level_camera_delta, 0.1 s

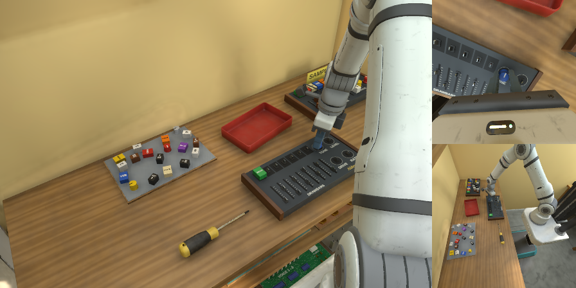R 262 640 720, -9 99 5, 48 0 88, 21. Base. Camera 1541, -4 66 75, 100 6 0

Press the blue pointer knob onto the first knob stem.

R500508500500500500480 B500500500
